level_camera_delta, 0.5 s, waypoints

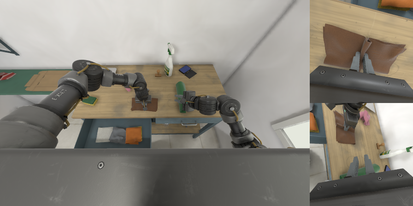R 139 544 364, -51 61 61, -1 -71 71, 18. L -81 707 419, 0 98 18, -100 0 2, 11. Base. Head 0 59. Camera 1572, 0 86 52, 100 0 0

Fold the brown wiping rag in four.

R500500501 L500500500500500499495 B500500500
